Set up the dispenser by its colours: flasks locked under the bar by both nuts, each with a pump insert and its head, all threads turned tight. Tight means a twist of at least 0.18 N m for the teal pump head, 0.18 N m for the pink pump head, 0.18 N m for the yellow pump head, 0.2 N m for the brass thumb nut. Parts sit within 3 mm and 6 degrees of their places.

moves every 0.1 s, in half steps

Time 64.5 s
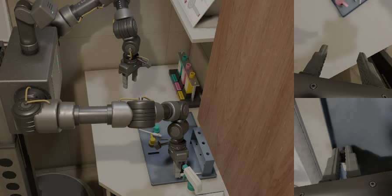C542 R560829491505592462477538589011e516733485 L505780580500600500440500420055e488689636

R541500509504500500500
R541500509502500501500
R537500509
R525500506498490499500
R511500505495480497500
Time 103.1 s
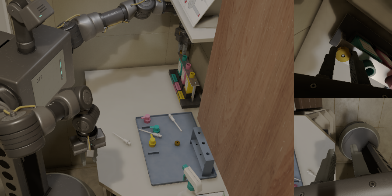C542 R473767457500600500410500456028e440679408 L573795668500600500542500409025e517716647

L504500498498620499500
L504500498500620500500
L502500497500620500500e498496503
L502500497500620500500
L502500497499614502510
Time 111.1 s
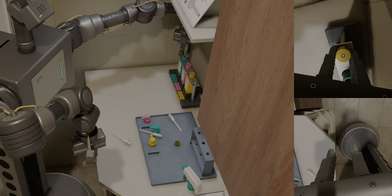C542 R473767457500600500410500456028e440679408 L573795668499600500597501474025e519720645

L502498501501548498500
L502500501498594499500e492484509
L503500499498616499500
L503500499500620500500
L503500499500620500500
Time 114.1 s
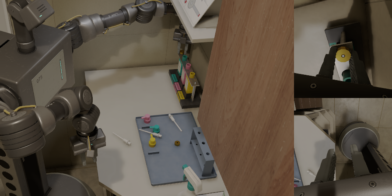C542 R473767457500600500410500456028e440679408 L573795668500600500597500475025e518720645

L503500499500550500500e494486510
L503500499500594500500
L502500501500616500500
L503500499500620500500
L503500499500620500500
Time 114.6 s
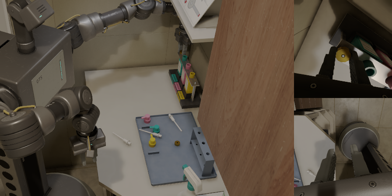C542 R473767457500600500410500456028e440679408 L573795668499600500551500414025e517717647

L504500498500620500500
L504500498500620500500
L504500498498620499500e498496503
L504500498498620499500
L503500495498612499510e500502500
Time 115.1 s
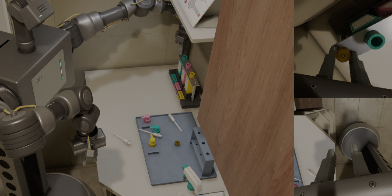C542 R473767457500600500410500456028e440679408 L573795669500600500439500421025e516714648

L503500495500572500507
hold
hold
L498500499498494499500
L499500502498452499500
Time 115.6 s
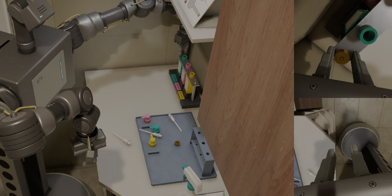C542 R473767457500600500410500456028e440679408 L574795668500600500427500432032e516715648

L499500502500408500500
L500500500500384500500
L501500498500382500500
L500500500500382500500e506512494
L498498499500382500500e501502494
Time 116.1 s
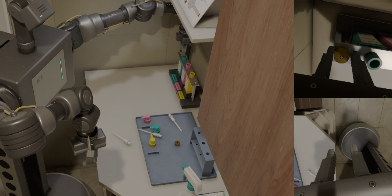C542 R473767457500600500410500456028e440679408 L574795668500600500523500403032e517719646

L498498499500384500500e499498502
L500500500500380500500e500498500
L500500500500380500500
L500500500500390500468
L500500500500430500500
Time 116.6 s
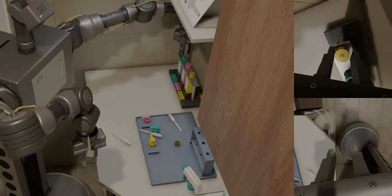C542 R473767457500600500410500456028e440679408 L574795668500600500593500464029e518720646

hold
hold
hold
hold
L501500498500548500500e493488512
L501500498500598500500
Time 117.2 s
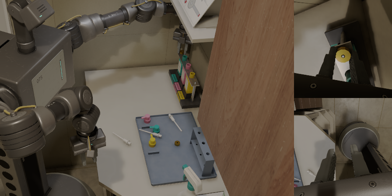C542 R473767457500600500410500456028e440679408 L573795668500600500589500454025e518719646

L501500498500620500500
L501500498500620500500
L501500498500618500500
L502500497500620500500
L502500497500620500500
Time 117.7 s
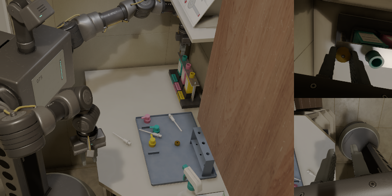C542 R473767457500600500410500456028e440679408 L573795668500600500511500401025e516716648

L502500497500622500500
L502500497499620502500e503496495
L502500497499614502510e505506496
L502500497500572500507
L503500495498528499500
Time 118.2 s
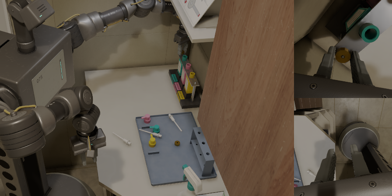C542 R473767457500600500410500456028e440679408 L574795668500600500424500435032e516715648

hold
L498500499500492500500
L497500501500452500500
L499500502500408500500
L500500500500386500500
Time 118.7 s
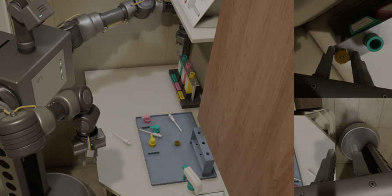C542 R473767457500600500410500456028e440679408 L574795668500600500449500414032e516716648

L500500500500380500500
L500500500500382500500e506512494
L498500499500382500500e501502494
L498498499500380500500e500500500
L500498500500380500500e502500501
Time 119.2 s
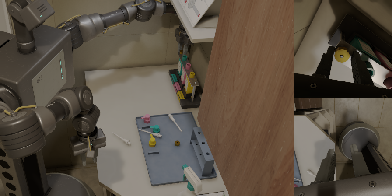C542 R473767457500600500410500456028e440679408 L574795668500600500554500416032e517719647

L500500500500382500500
L500500500500390500468
L500500500500430500500
hold
hold
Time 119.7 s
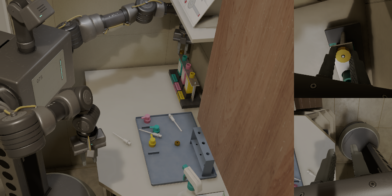C542 R473767457500600500410500456028e440679408 L573796668500600500597500475025e518720645

L501498498500508500500
L501498498500548500500
L501498498500594500500e491484515
L501500498498616499500
L501500498498620499500
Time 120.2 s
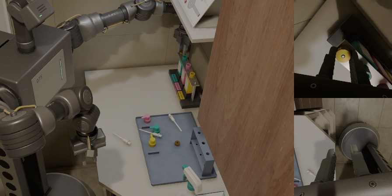C542 R473767457500600500410500456028e440679408 L573796668500600500560500420025e517718647

L503500499500618500500
L504500498500618500500e494480506
L502500497500620500500
L502500497500620500500e498492499
L502500497500620500500
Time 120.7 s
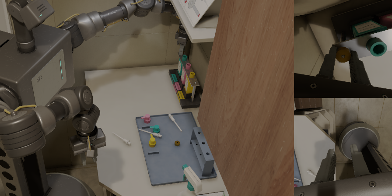C542 R473767457500600500410500456028e440679408 L573796669500600501457500410025e516714648

L502500497500612500510e502504497
L502500497498572499507
L501500498500528500500
hold
L500498500500492500500
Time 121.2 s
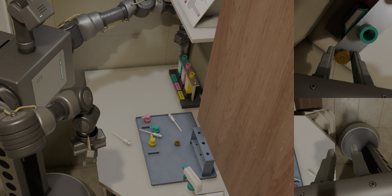C542 R473767457500600500410500456028e440679408 L574796668500600500423500436032e516715648

L500500500500450500500
L498500499500406500500
L500500500500386500500
L500500500500382500500
L500500500500380500500e505508496
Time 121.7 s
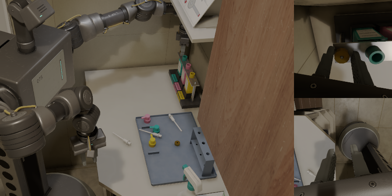C542 R473767457500600500410500456028e440679408 L574796668500600500502500400032e517718647

L498500499500380500500
L498498499500382500500e500500500
L500500500500382500500e499496502
L500498500500382500500
L500498500500388500468
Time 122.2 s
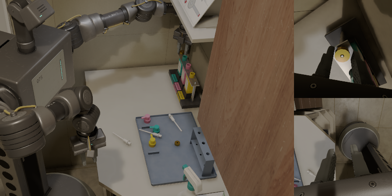C542 R473767457500600500410500456028e440679408 L574795668500600500590500456032e518719646

L500500500500430500500
hold
hold
L501500498501508498500
L501500498501548498500
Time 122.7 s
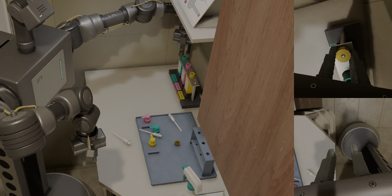C542 R473767457500600500410500456028e440679408 L573796668500600500595500469025e518720646

L501500498500594500500e493486507
L503500499500616500500
L503500499500622500500
L503500499499622502500
L501500498499614502500e495482504
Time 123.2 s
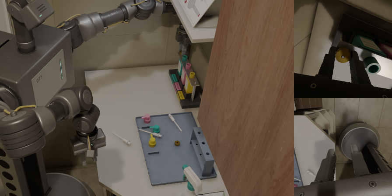C542 R473767457500600500410500456028e440679408 L574796669500600500523500403026e517717647

L502500497500574500500
hold
hold
L500498496500504500500
hold
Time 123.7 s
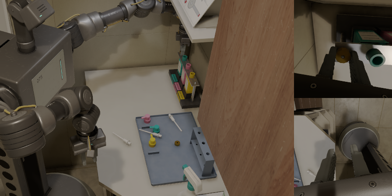C542 R473767457500600500410500456028e440679408 L574796668500600500501500400025e516715648

hold
L500498496498502499513
hold
hold
hold
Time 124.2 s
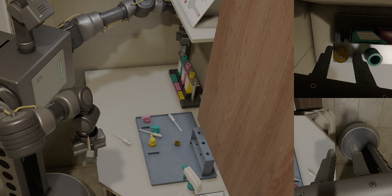C542 R473767457500600500410500456028e440679408 L574795668500600500500500400038e516715648

L499496502
L498472499
L493448489
L479450450
L465468411
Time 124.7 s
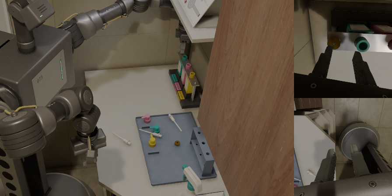C542 R473767457500600500410500456028e440679408 L571787661500600500501500400038e512710651

L459484391e461480542
L460498382500500500503
L464510375
L468514375499500502504
L475516372
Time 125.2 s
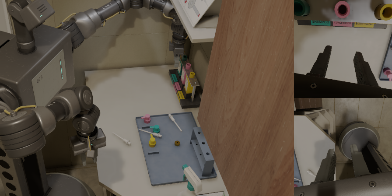C542 R473767457500600500410500456028e440679408 L562787629501600501500501400042e508708656

L479518373e533492457
L484522373e542492443
L488526373499502502500e545496434
L496530373497502501503e549504424
L500534373e548508417
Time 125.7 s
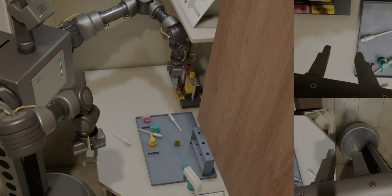C542 R473767457500600500410500456028e440679408 L559793599500600501499501400045e518706641

L502534374e546510409
L501534376
L502532377
L504534378
L505536377500502500500
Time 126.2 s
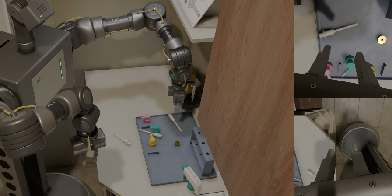C542 R473767457500600500410500456028e440679408 L560802566500600500499500400045e529711615

L505536377e520524383
L504536378e511524382
L504538378e503530380
L503540380e496538380
L504538385e486540381
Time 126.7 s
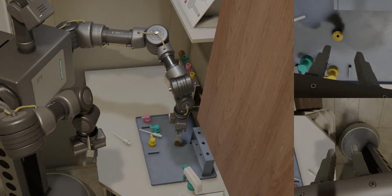C542 R473767457500600500410500456028e440679408 L561812533500600500499500400045e532719582

L503534406498502499500e482544402
L503528434e482540430
L501514468
L500508493
L502498501
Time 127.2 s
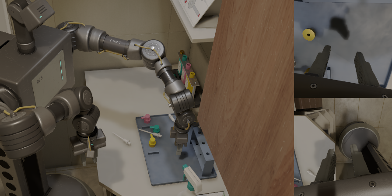C542 R473767457500600500410500456028e440679408 L561819518500600500498500400045e528727565

hold
hold
L500500500
hold
L499502502
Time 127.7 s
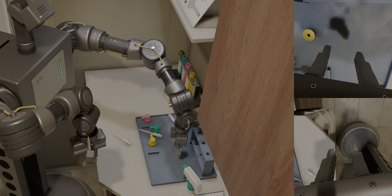C542 R473767457500600500410500456028e440679408 L561818518500600500498500400045e528727565

hold
hold
hold
B500500505
B500500519
L501500503 B500500535
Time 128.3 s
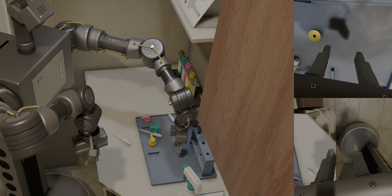C542 R476768459500600500412500453028e442679409 L562819524500600500501500400045e528727568

L503500507 B500500541
R503500507 B500500533
B500500516
R497500493 L497498493
hold
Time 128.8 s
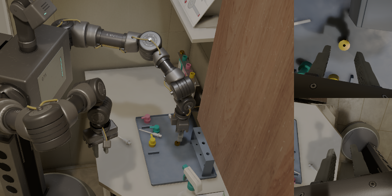C542 R482767467500600499416500446028e455679414 L563819538500600499509499400045e525727581

hold
hold
hold
hold
hold
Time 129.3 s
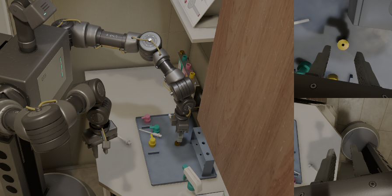C542 R482767466500600500416500447028e454679414 L563819537500600500509500400045e525727580

hold
hold
hold
L501524503
L502546501
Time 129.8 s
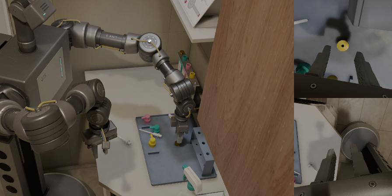C542 R482767466500600500415500447028e454679414 L563822537500600500509500400045e525728580

L501552498
L501544498e496540491
L500534500e496534495
L499524502
L499512502
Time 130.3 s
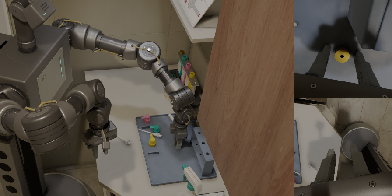C542 R482767466500600500415500447028e454679414 L563831537500600500509500400045e524737577

hold
L500500500
L500500500500500500460
L500500500500500500460
L500498500500500500460
L500498500500500500460
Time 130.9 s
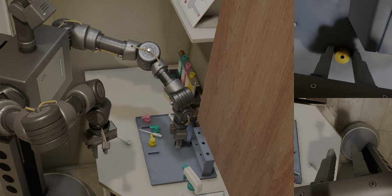C542 R482767466500600500415500447028e454679414 L563832537500600500509500400028e524738577

L500500500500500500472
L500500500
hold
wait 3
L499466502
L501430505
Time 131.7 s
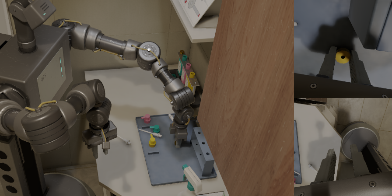C542 R482768465500600500415500447028e454679414 L563829537500600500509500400025e524736578

L508400521
L511390540
L519388561500502500500e505420557
L525400578502504501500e500420558
L530414593501504503500e495426562
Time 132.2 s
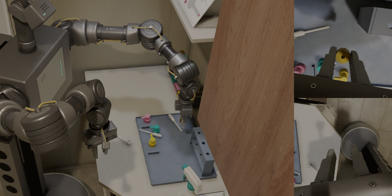C542 R482768465500600500415500447028e454680414 L567802549501600500507500400025e526717591

L534426602499504502500e494440564
L535440608500504500500e492456563
L538448615500504500500
L539460617502506501500
L539470620
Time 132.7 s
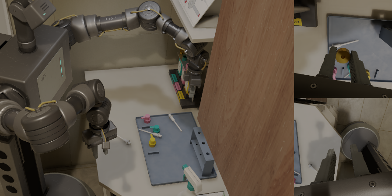C542 R482767466500600500415500447028e454679414 L577786578500600499503499400025e524705607

L539482620501504498500
L540492616501504498500
L531510591500504500500
L520526559e504520500
L509530527503502499500
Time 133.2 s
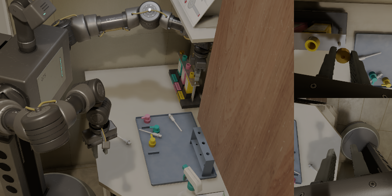C542 R482767466500600500415500447028e454679414 L585787605500600499500499400025e524709612

L502524508
L500512500
hold
hold
hold
L498506499
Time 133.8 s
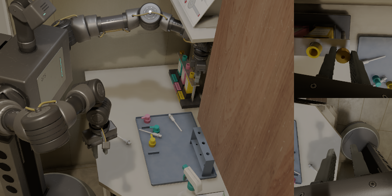C542 R482767466500600500415500447028e454679414 L586790606500600500499500400025e524710612

L498512499
hold
hold
hold
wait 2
L500506500
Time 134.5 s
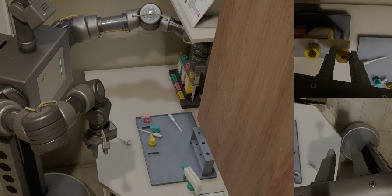C542 R482767466500600500415500447028e454679414 L586792606500600500499500400025e524711613

L500514500
L500516500
L500514500
L500508500
hold
